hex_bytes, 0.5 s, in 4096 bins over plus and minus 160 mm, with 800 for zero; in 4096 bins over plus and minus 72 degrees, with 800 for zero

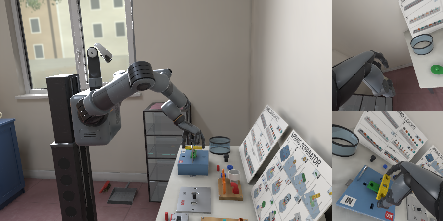R 113 461 1244, 1 100 -1, 96 -1 -28, 53, tips 16 -1 123, 28 92 125, 6 44 64, -13 42 57. L 76 359 1624, 1 100 1, -97 1 -22, 23, tips 18 -19 108, 26 -73 109, 6 -44 75, -13 -40 66. Base. Camera 573, -1 22 98, 100 5 0

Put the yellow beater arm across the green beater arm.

7FE7F590D8008008009B2800800800800800800800800800800800800800800800800800800C31800800800800800800800800800800800800800800800
